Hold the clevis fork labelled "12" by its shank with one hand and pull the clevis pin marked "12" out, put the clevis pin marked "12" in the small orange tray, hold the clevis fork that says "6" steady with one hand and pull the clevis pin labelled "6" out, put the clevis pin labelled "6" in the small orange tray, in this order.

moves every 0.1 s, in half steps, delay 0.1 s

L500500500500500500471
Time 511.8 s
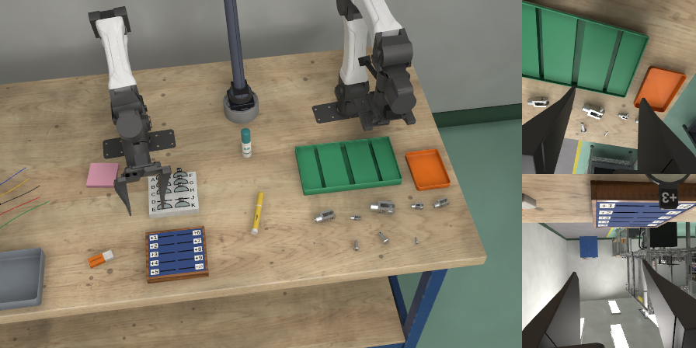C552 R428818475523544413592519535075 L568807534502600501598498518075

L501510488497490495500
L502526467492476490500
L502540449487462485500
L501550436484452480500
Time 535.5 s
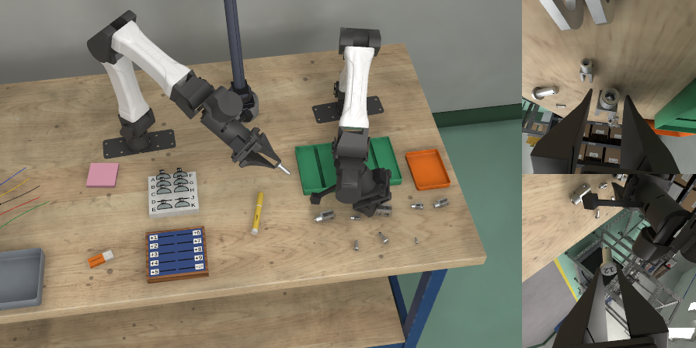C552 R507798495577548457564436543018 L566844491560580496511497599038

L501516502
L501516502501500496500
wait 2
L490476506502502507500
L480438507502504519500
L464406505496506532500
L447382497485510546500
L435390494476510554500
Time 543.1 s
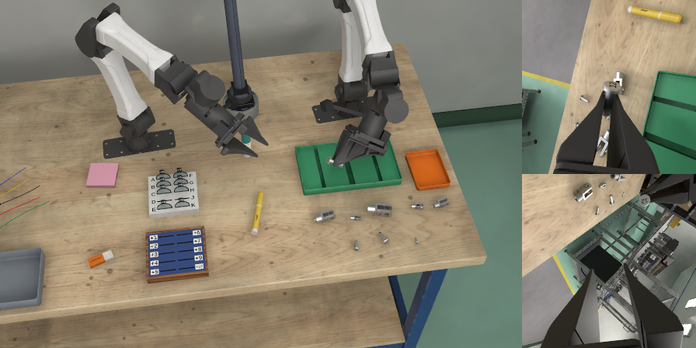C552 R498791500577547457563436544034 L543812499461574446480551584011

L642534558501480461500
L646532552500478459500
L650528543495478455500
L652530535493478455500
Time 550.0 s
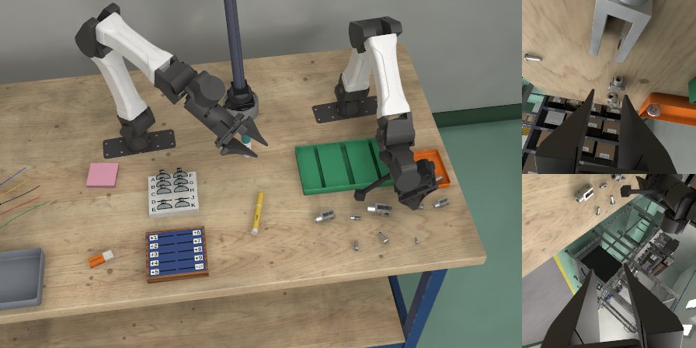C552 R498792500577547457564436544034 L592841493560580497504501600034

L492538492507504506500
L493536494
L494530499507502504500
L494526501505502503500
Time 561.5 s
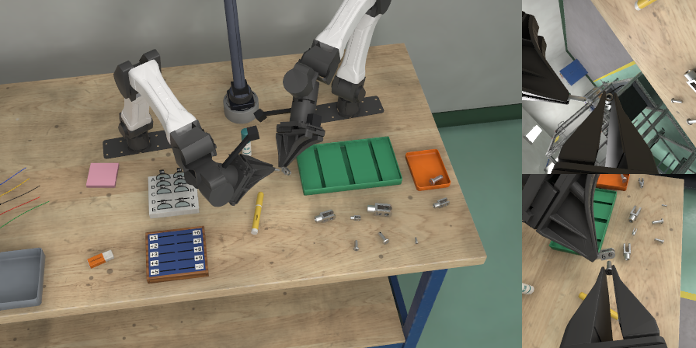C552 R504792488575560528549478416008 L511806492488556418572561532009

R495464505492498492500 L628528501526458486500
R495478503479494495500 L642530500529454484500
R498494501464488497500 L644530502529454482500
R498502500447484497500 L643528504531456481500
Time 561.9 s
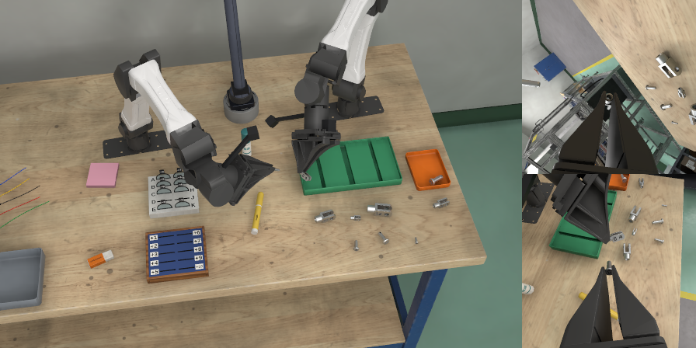C552 R504793488575560528549478416008 L525811492503566425569553549009

R500506498435482496500 L643530506532458479500
R503504497429480497500 L645534507533458481500
R504502501427478496500 L644536509533458481500
R504502499424476498500 L644534509533458481500
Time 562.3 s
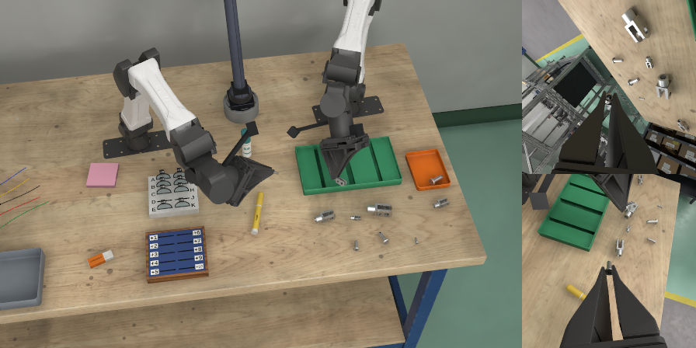C552 R504794488574564522555463425008 L544816492523574437560541569009

R502502499424478498500 L642532508533458481500
R501502496424478498500 L642530508533458481500
R501500496427478496500 L644528511533456481500
R503496495427478496500 L643528513531454483500
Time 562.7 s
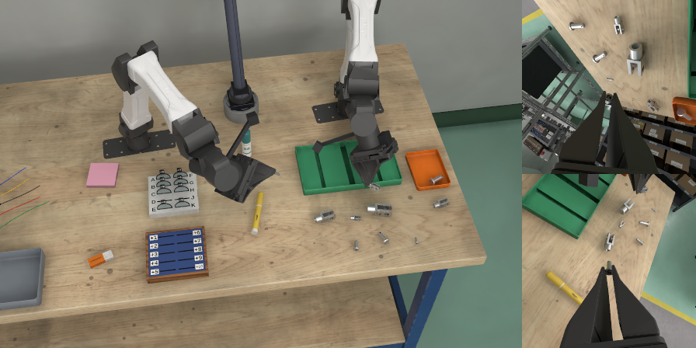C552 R504796489572568511561444444008 L564821492539580455544526586009

R504496493427478496500 L639530512529452484500
R504494493427480496500 L627536511527450484500
R504494493427480496500 L610546505525450483500
R502492492427480496500 L572560499522456485500
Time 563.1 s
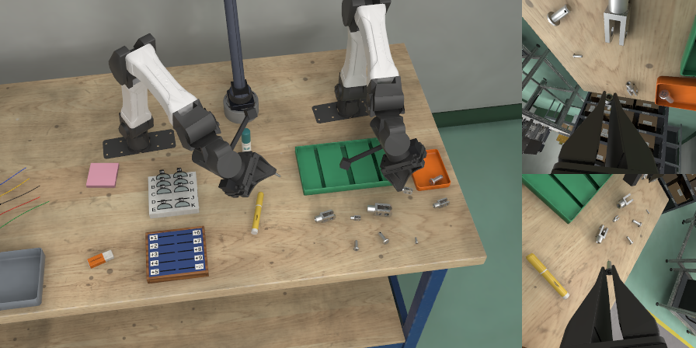C552 R505797489572569499565431468008 L584826493552582476525512596009

R502490490427480496500 L536572497520466486500
R503490488427480496500 L515584499517474488500
R504488491427480496500 L508588502513482491500
R504488491429482495500 L504574501508488492500
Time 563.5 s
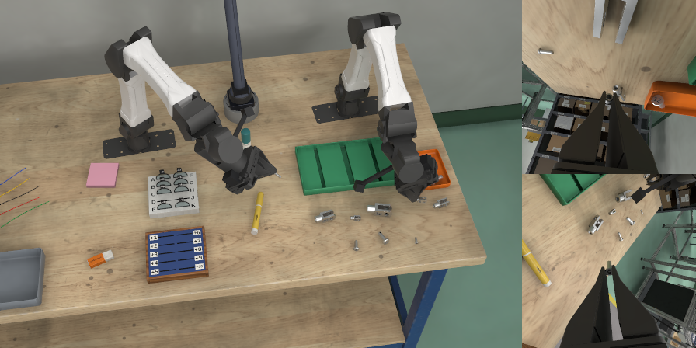C552 R505798490573567488567426494008 L592837492558581494509501600009

R504486493429482495500 L502558500504492493500
R504486493431482495500 L502540500
R501486494433482496500 L500528500501496494517
R502488499441484496500
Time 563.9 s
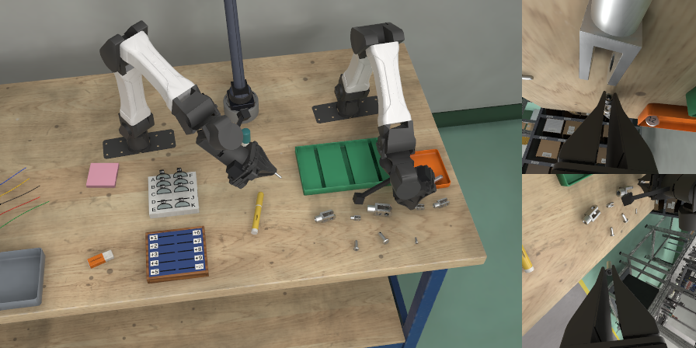C552 R506799491575562478566427519008 L592845493559581501505496600009

R502490500450486496500 L500516498
R500490500460490496500
R500490500468492496500
hold
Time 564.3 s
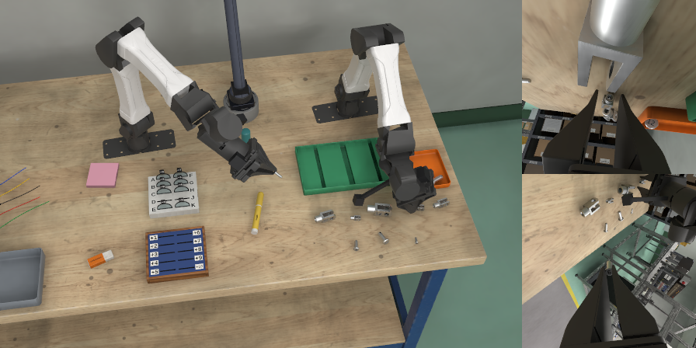C552 R506801492578557472563433539008 L592846493559581501504496600026

hold
hold
hold
L484476500499500506500
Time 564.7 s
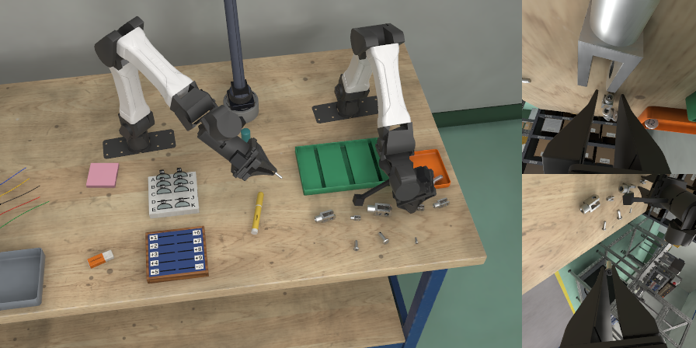C552 R506801492578555471562435544008 L592846493559581501504496600026

L465438502496500517500
L438406499490502531500
L415382493480506540500
L398390497476508548500
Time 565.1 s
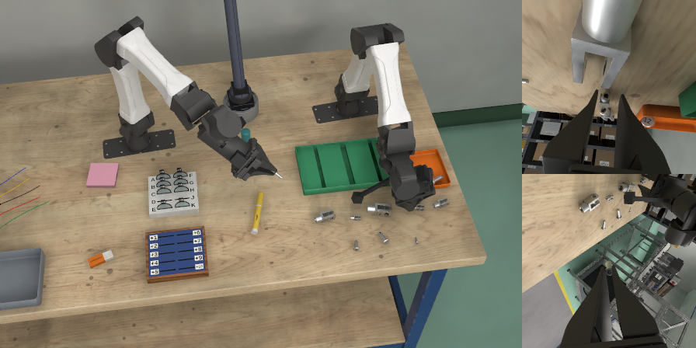C552 R506801491578555470562435544008 L590844494556583502504494600026

L388418513478508554500
L384446521484510558500
L382458518485510560500
L379458513483510560500
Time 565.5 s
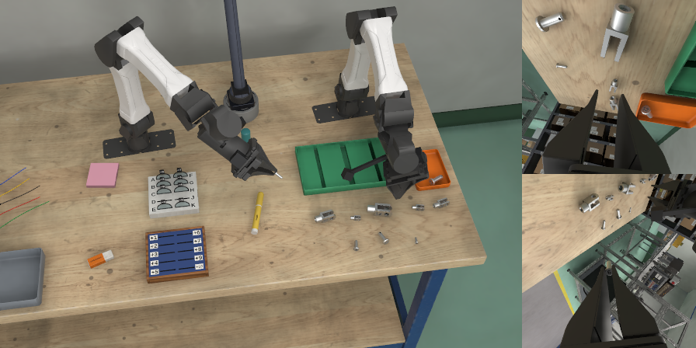C552 R506801491578555470562435544008 L579830493539591489507509599026

L376454511481512559500
L378450501477512558500
L382446494472512557500
L383444492471512559500
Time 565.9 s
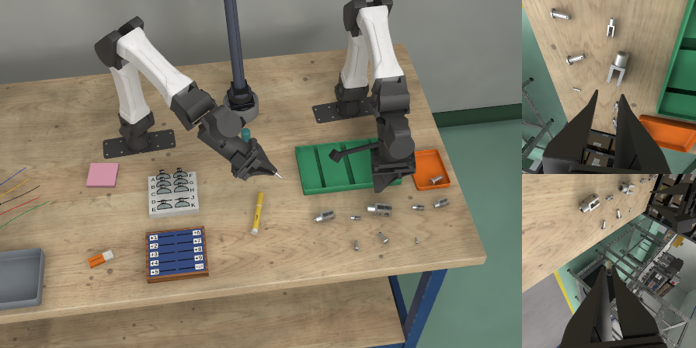C552 R506801491578555470562435544008 L565824492516596478509521597026

L383440492471512559500
L383436490469512558500
L383432492469512558500
L384430494469512558500
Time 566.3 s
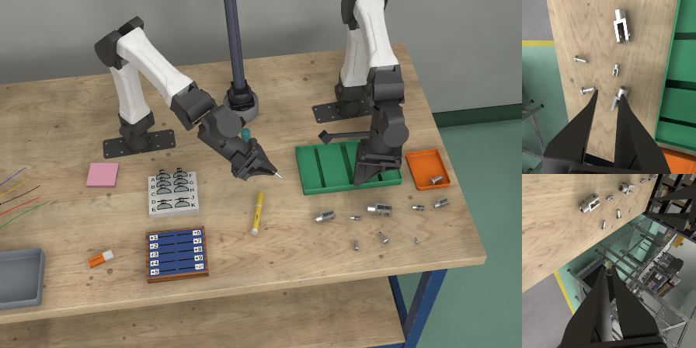C552 R506801491578555470562435544008 L551817492492594468508533594026

L386426496471512559500
L386424493469512560500
L387424491471512561500
L385430492471512559500
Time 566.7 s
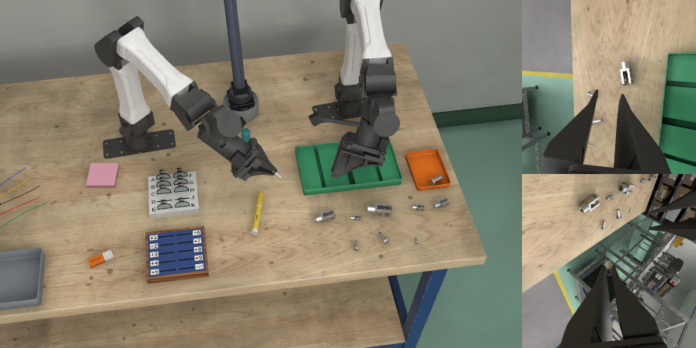C552 R506801491578555470562435544008 L538810492469585458503545589026

L384436496474514555500
L389446499478514548500
L401456500481512543500
L421464501486510534500
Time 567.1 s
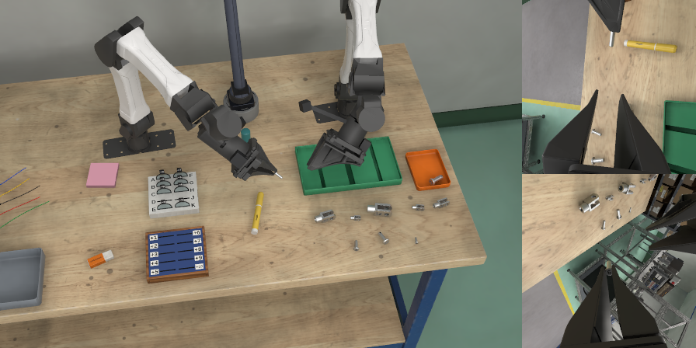C552 R506801492578555470562435544008 L523804492448572454498553585026

L442472502487508526500
L461474501
L475478502
hold
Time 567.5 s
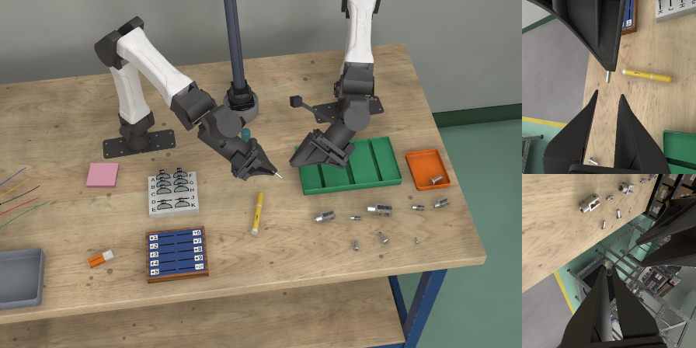C552 R506801492578555470562435544008 L514802492439564453495556583026

hold
R498492501494500499500 L484500504500502508500
R498498501498500500500 L481512502506504510500
R498498501500500500500 L476518498508504510500
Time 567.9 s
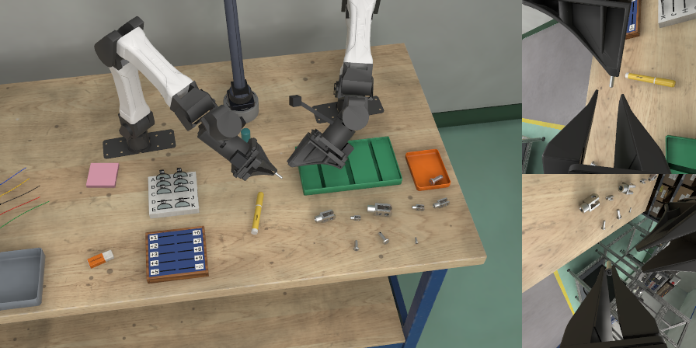C552 R506801492578555471562435544008 L513801491438562452493557582026

L473520493508504510500
L469528490510506511500
L470528488510506511500
L470528488509506513500
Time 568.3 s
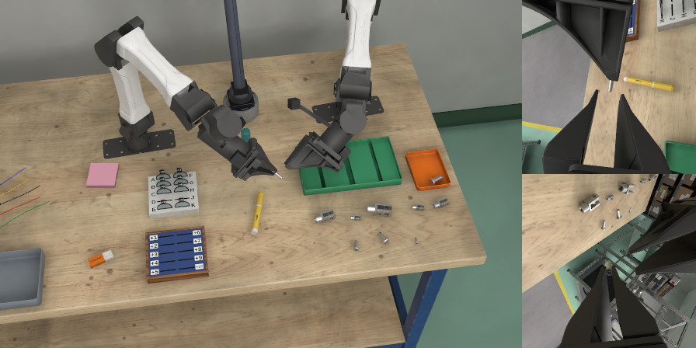C552 R506801491578555471562435544008 L511803490436562454493555583026

L470528488
L469526490506506510500
L471526493506506510500
L476526496
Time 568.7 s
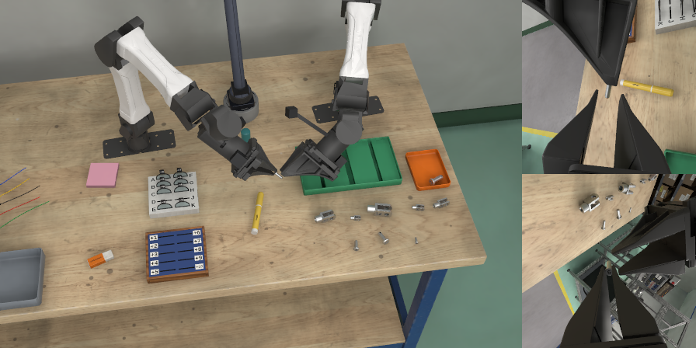C552 R506801491578555471562435544008 L508806489434561457492551585026

L484522498506504508500
L487516501
hold
hold
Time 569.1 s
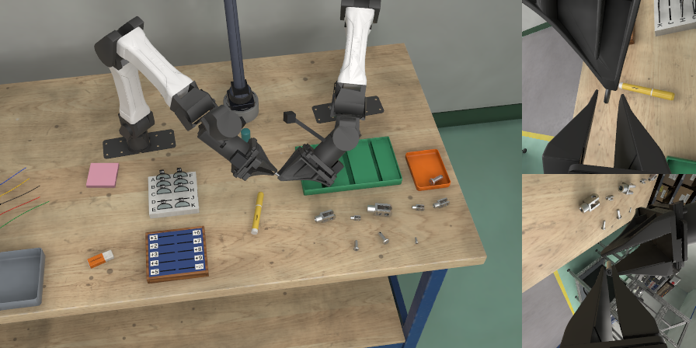C552 R506801491578555471562435544008 L507809487432561459492550586026

hold
hold
L490514506505502503474
hold
hold
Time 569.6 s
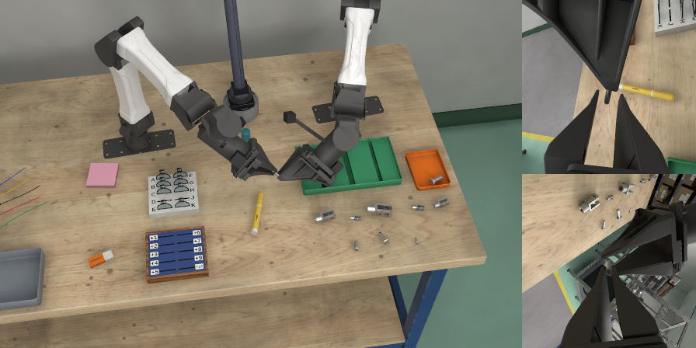C552 R506801491578555471562435544008 L507808487432561459492550586013

hold
L490514506503504503500
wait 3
R500496500498500500516
hold
